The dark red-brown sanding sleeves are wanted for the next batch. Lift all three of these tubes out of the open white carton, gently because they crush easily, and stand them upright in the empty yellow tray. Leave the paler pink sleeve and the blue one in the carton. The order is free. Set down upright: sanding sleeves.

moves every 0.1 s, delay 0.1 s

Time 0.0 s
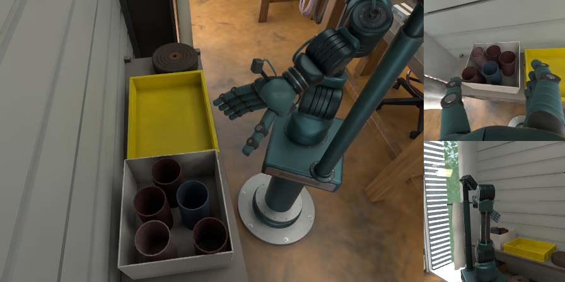C555 R516626351424557468473519595126t500424645i535574647m512574647r488574647l465574647

hold
Ri500503499l500503499
Ri500511495l500511495
Ri500517491l500517491
Ri500521487l500521487
Ri500517489l500517489
Ri500512492l500512492
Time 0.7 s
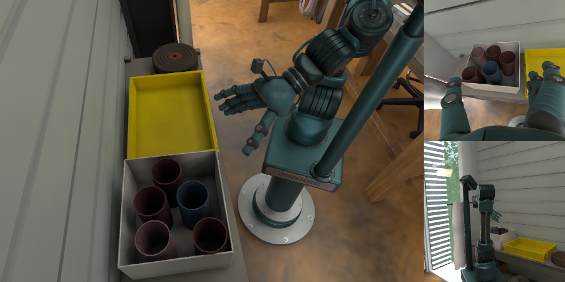C555 R516626351424557468473519595126t500424645i535592637m512574647r488574647l465592637

Ri500508494l500508494
hold
hold
R497501500501498499500t500504500m500496500r500496500
R492503499501496498500t500507500m500493500r500493500
R486505499502493496500t500510500m500490500r500490500
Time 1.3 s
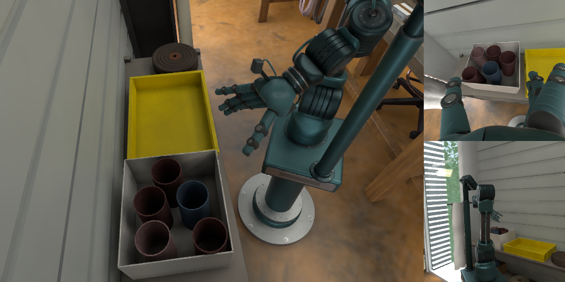C555 R516626351425557467473518594126t500425645i535602629m512573647r488573647l465602629

R481508499503490494500t500511500m500490500r500490500
R477509499505488493500t500510499m500490499r500490499
R475510499506487493500t500508499m500490499r500490499
R473511498506486493500t500506500m500496500r500496500
R472512498507484494500t500506499m500497500r500497500
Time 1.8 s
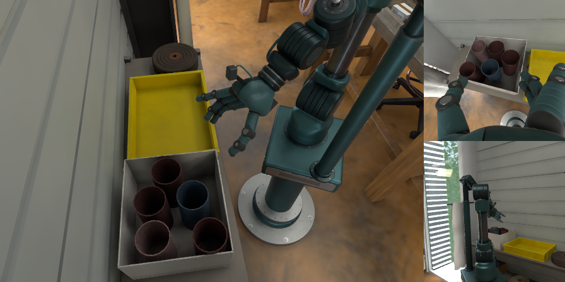C555 R505630351438567459458515589098t500439645i535603629m512555646r488555646l465603629

R470514498508483494500t500498500i500499501m500497500r500497500l500499501
R470515498509483494500t500499500i500497503m500495500r500495500l500497503
R470517498509484494500t500499500i500500499m500499500r500499500l500500499
R470518497509484496500t500504499i500501499l500501499
R471519497510483497500
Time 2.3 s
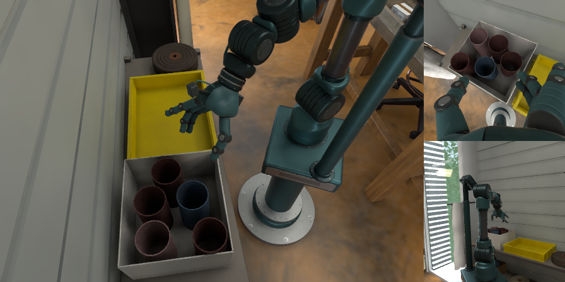C555 R491638350458579455436509576094t500440645i535601631m512552647r488552647l465600631

R471520497510483498500t500504500
R471522497510483498500t500502500
R471525497510484499500
R472529496511484500500
R475532497510485501500
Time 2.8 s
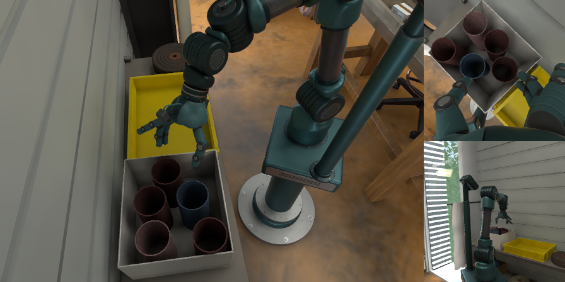C555 R477649349473587460417500556091t500443644i535603629m512553647r488553647l465603629

R479533497508487501500
R485530499505491501500
R491523499503494501500
R496513500
R499505500501499500500
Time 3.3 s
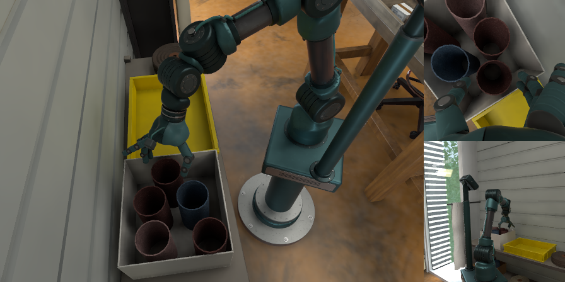C555 R470663348479591465409494540091t500444644i535603629m512553647r488553647l465603629

R500500500
hold
hold
R500503500
R501508501
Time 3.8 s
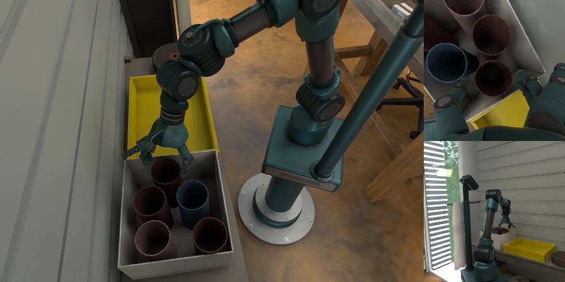C555 R469663348479591466408494540091t500444644i535603629m512553647r488553647l465603629

R501514501
R500519501
R500519501
R500516500
R500509500
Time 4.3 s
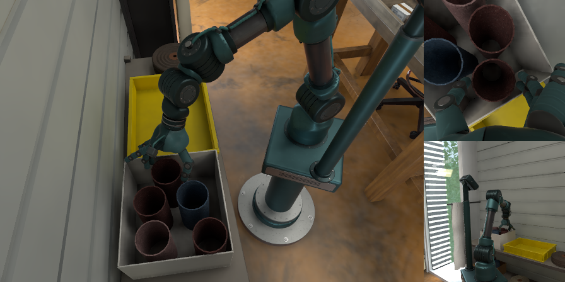C555 R470671348479591466408494540091t500444644i535603629m512553647r488553647l465603629

R500505500
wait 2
Rm500499500r500499500
Rt500504500m500496500r500496500
Rt500505500m500495500r500495500
Rt500505500m500495500r500495500
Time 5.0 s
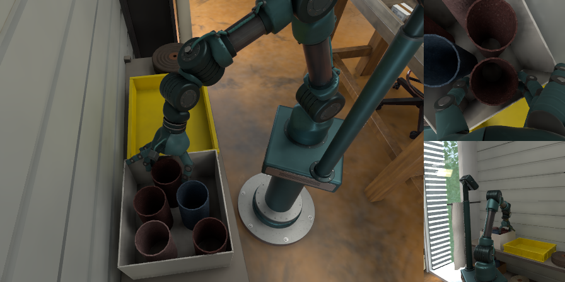C555 R470672348479591466408494540088t500445644i535603629m512551646r488551646l465603629

Rt500504500m500495500r500495500
Rt500503500m500495500r500495500
Rt500498500m500499500r500495500
Rr500495500
Rr500495500
Rr500495500
Rt500506500i500498501m500497500r500498500l500498501
Rt500508500i500495504m500496500l500495504
Rt500509500i500494505m500496500r500498500l500494505
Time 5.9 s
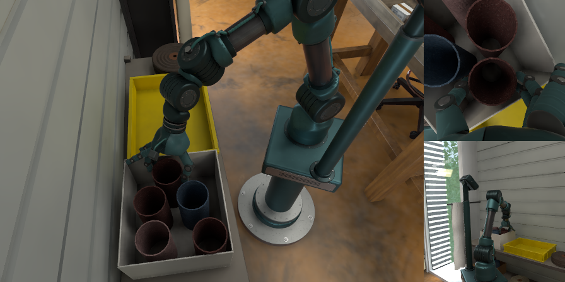C555 R470672348479591465408494540079t500447644i535600631m512546646r488542647l465600631

Rt500507500i500495504r500497500l500495504
Ri500494505m500496500r500496500l500494505
Ri500494505l500494505
Ri500493505l500493505
Ri500497502l500497502
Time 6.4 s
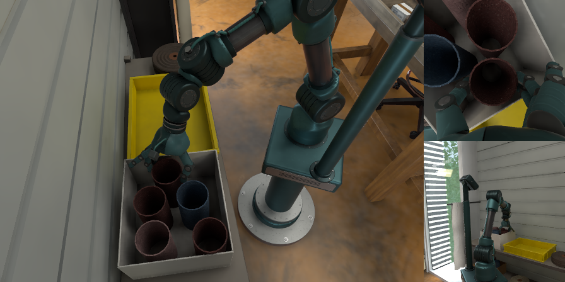C555 R470672348479591466408494540078t500448644i535593637m512546646r488543647l465593637

R500498500
R500493500i500499500l500499500
R500485500
R500474500
R499464500
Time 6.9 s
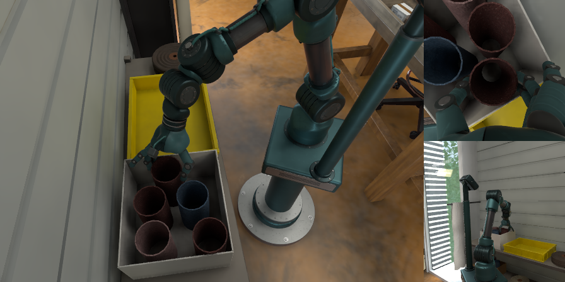C555 R470669348479591466409494540078t500448644i535589639m512546646r488543647l465589639

R500454500
R500446500
R500441500
R499440500
R499444500
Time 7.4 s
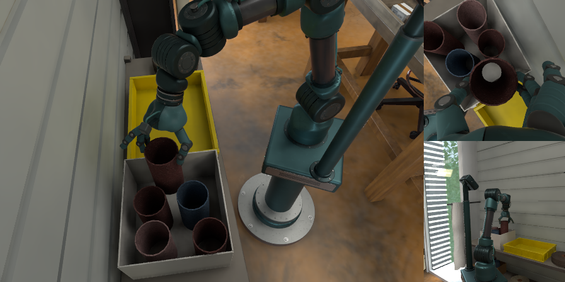C555 R470644348479591466409494540078t500448644i535589639m512546646r488543647l465589639

R500449502500501500500
R499462509500502500500
R499475514500502500500
R499488511
R500495504
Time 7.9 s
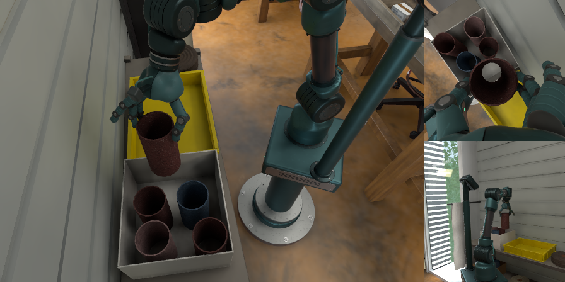C555 R469624352478591466410493542078t500448644i535589639m512546646r488543647l465589639

hold
hold
R500500502500501500500
R499497510500502500500
R498495521500504500500
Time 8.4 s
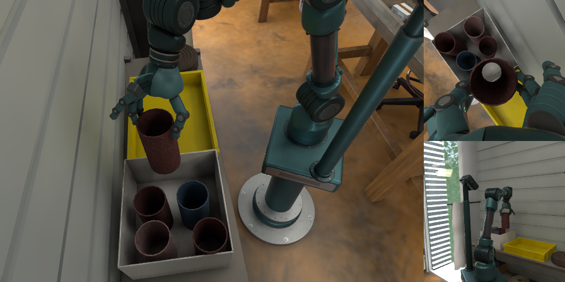C555 R469624353478591466410494543078t500448644i535589639m512546646r488543647l465589639

R496495536500506500500
R496497546500508500500
R495498555500509500500
R495499558500510500500
R494500560500511500500
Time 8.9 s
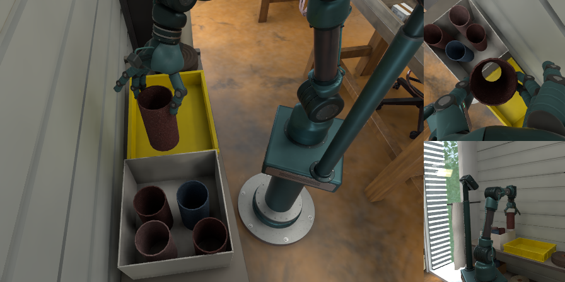C555 R468623373474591469415494553078t500448644i535589639m512546646r488543647l465589639

R494501561500511500500
R494504559501510500500
R494507560501510500500
R494512559501510500500
R494517558500510499500
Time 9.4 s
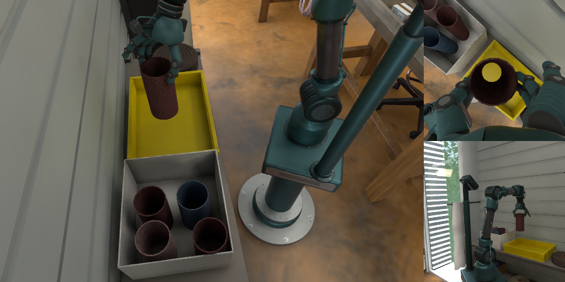C555 R465624403469591474426494567078t500448644i535589639m512546646r488543647l465589639

R495523554500510500500
R495530552501510500500
R496537544501508500500
R496545539501507500500
R497552530501505500500
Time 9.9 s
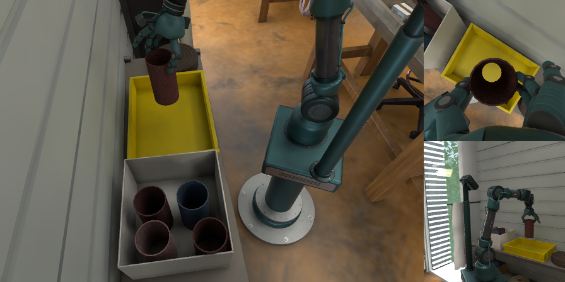C555 R463639428466591479437494577078t500448644i535589639m512546646r488543647l465589639

R498554522501504500500
R499557513
R500553507
R500544502
R500531501
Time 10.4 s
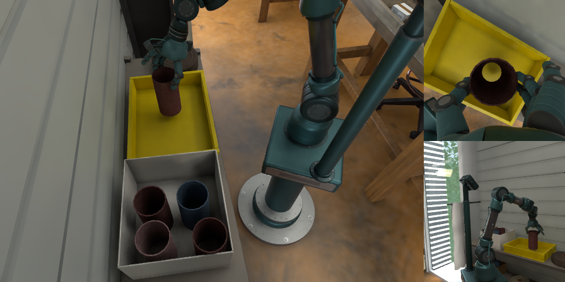C555 R462665436465592481440494580078t500448644i535589639m512546646r488543647l465589639

R500520500
R500513500
hold
R500502500
hold
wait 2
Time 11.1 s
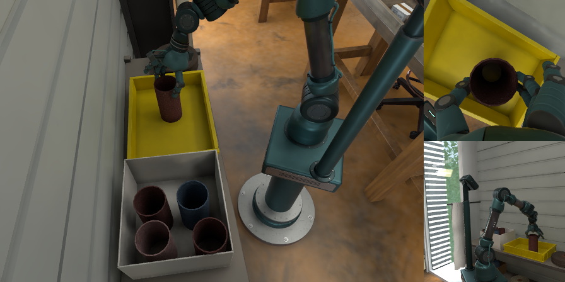C555 R462672436464591481440494580078t500448644i535589639m512546646r488543647l465589639

R500502500t500503500m500498500r500498500
R500503500t500499500m500499500r500499500
Rm500501500r500501500
Rt500499500m500501500r500501500
Rt500499500m500502500r500502500
Rt500498500m500502500
Rt500495500i500501499m500505500r500505500l500501499
Rt500493500i500507495m500507500r500510500l500507495
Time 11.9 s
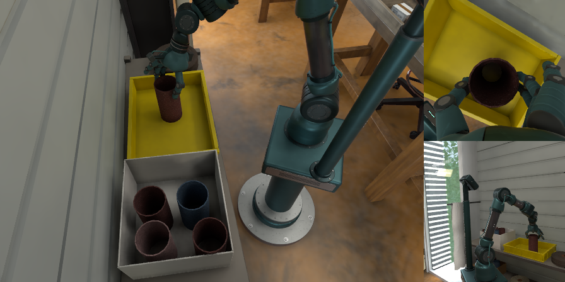C555 R462673436465592481441494580082t500446644i535589639m512548646r488545647l465589639

Rt500496500i500509494l500509494
Rt500499500i500508494l500508494
Ri500507495l500507495
Ri500505496l500505496
R500495500i500504497l500504497
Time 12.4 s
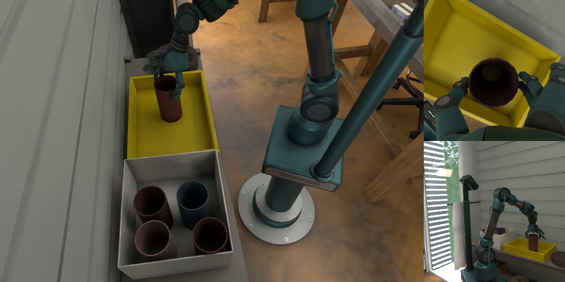C555 R462673436465592481441494580093t500443644i535600631m512555646r488554647l465600631

R500486500
R500475496
R500466489499500501500
R500466475498499502500
R500476460498498503500
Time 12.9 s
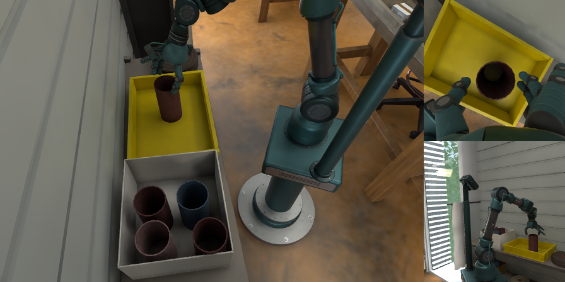C555 R463663433464591480441494580093t500443644i535603629m512555646r488554647l465603629

R501487447497498503500
R501495441497498504500
R501498441497498504500
R501500440497497504500
R501500442496497504500
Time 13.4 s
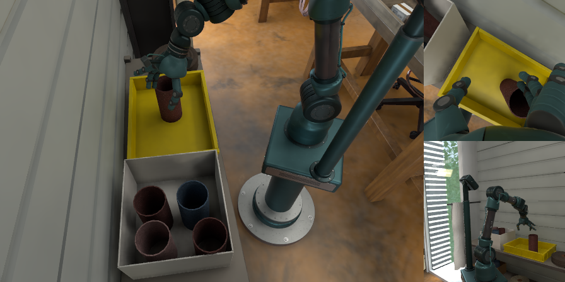C555 R462658404459588475438493578093t500443644i535603629m512555646r488554647l465603629

R500500440496497504500
R500501441496497504500
R501502440496497504500
R501502442496498504500
R501502440496498504500
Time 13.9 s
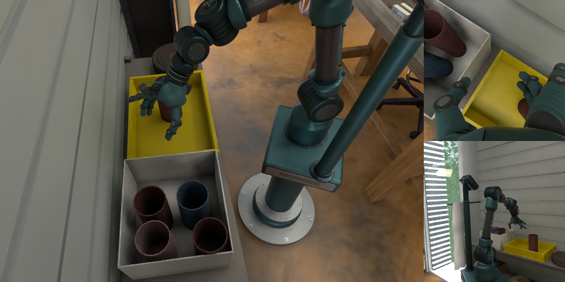C555 R462658375455583468435494576093t500443644i535603629m512555646r488554647l465603629

R500502441497498504500
R501502441497497504500
R500502441496497504500
R500504442496497504500
R501505443496498504500
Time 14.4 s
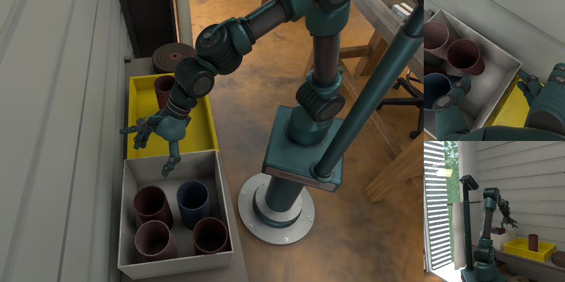C555 R461659349451579462433494574093t500443644i535603629m512555646r488554647l465603629

R501506448497498504500
R501507456497498503500
R500508468497498502500
R500507481
hold
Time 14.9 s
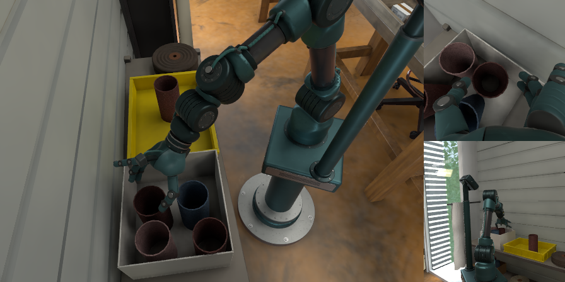C555 R461662328449574457431494572093t500443644i535603629m512555646r488554647l465603629

R500501498
hold
hold
R500506500
R500512500
R500520500
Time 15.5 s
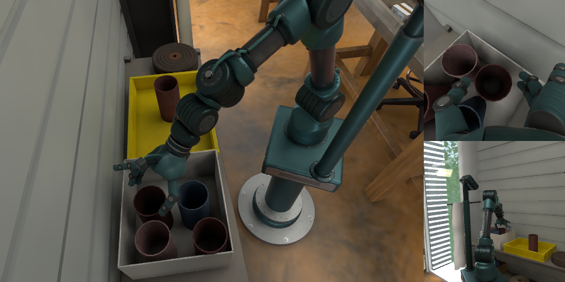C555 R461663326449574457430494572093t500443644i535603629m512555646r488554647l465603629

R500522500
R500520500
R500515500
R500509500
hold
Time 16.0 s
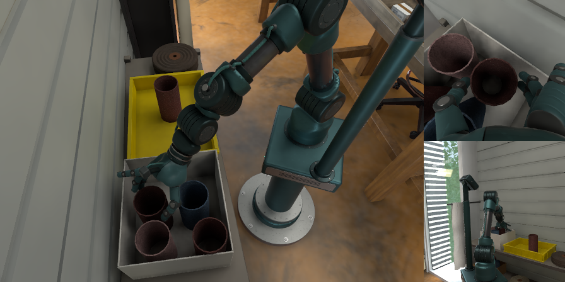C555 R461673326449574457430494572093t500443644i535603629m512555646r488554647l465603629

R500500500
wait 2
Rt500504500m500496500r500497500
Rt500505500m500495500r500495500
Rm500495500r500495500
Rm500494500r500495500
Rt500503500m500494500r500495500
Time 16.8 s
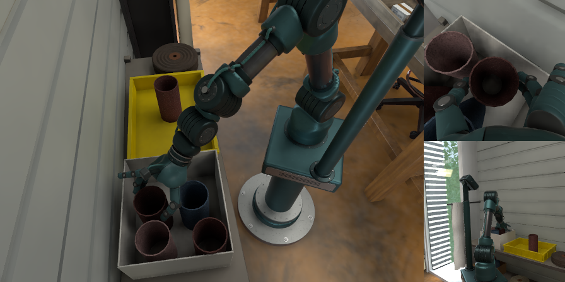C555 R461673326449574457430494572085t500447644i535603629m512550646r488550647l465603629

Rm500495500r500495500
Rt500503500m500495500r500495500
Rt500499500m500495500r500500501
Rm500499500r500501500
Rt500504500i500499501m500498500r500497500l500499501
Rt500506500i500496503l500496503
Rt500507501i500495504m500497500r500495500l500495504
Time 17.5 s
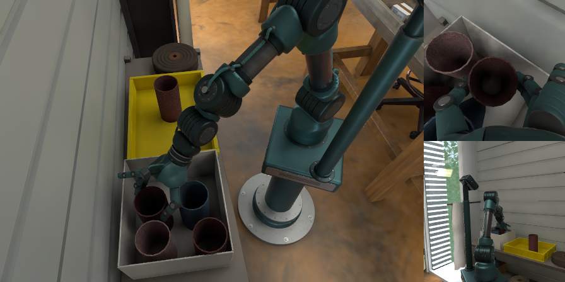C555 R461673326449574457430494572079t500448644i535600631m512544646r488546647l465600631

Ri500495504l500495504
Ri500494505m500496500l500494505
Rt500505500i500494505l500494505
hold
Ri500499501l500499501
R500499500i500502499l500502499
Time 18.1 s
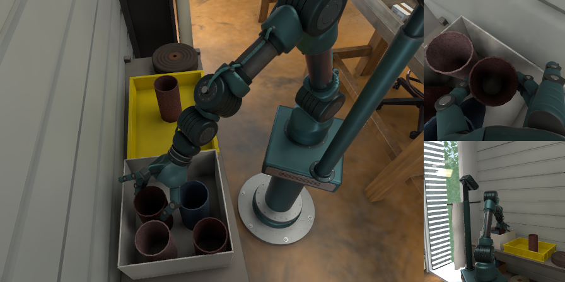C555 R461673326449574457430494572078t500449644i535593637m512544646r488546647l465593637

R500494500
R500486500
R500475500
R500465500
R500455500
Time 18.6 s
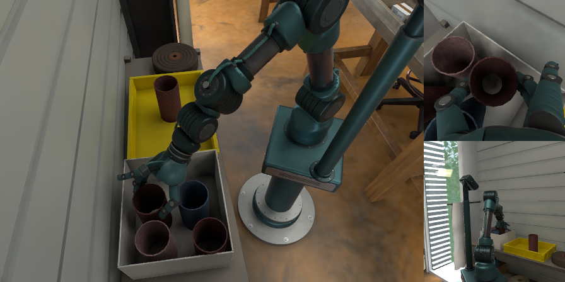C555 R461667326449574457430494572078t500449644i535593637m512544646r488546647l465593637

R500446500
R500442500
R500439500
R500443500
R499448502
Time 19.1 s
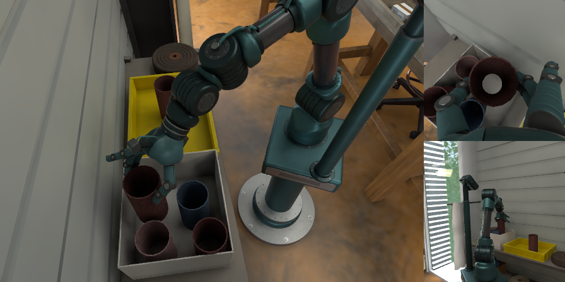C555 R461643326449574457430494572078t500449644i535593637m512544646r488546647l465593637

R499460508500501500500
R498473513
R498486511
R499495505
hold
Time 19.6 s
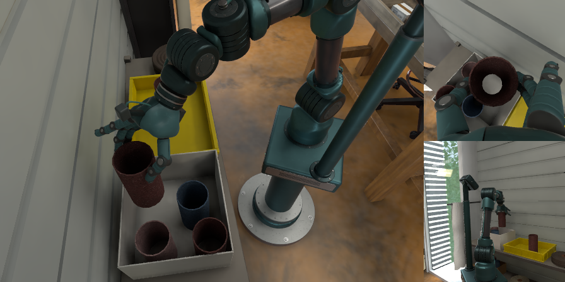C555 R461625330448574457431494572078t500449644i535593637m512544646r488546647l465593637

hold
hold
R499498509500501500500
R497495521500502500500
R495494535500503500500
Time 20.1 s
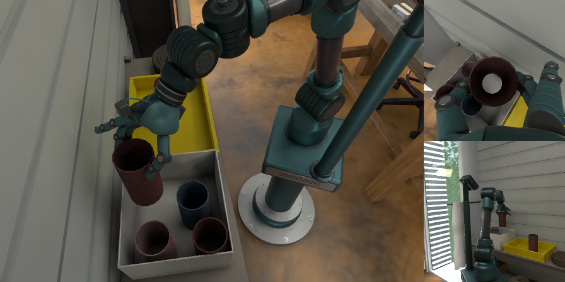C555 R461625332448574458432494573078t500449644i535593637m512544646r488546647l465593637

R494497544500503500500
R493498552500504500500
R493500556500504500500
R492503558500504500500
R492506558500504500500
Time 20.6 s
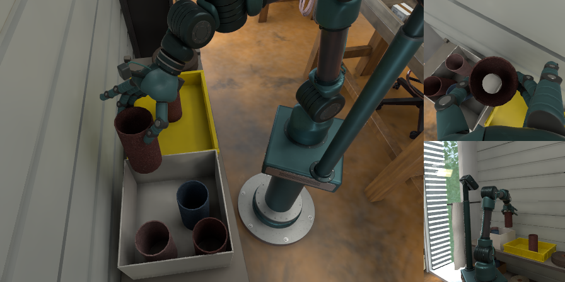C555 R458624356446574461436494577078t500449644i535593637m512544646r488546647l465593637

R492512557501504500500
R493517555501505500500
R493526550500504500500
R493533546500504500500
R494543540
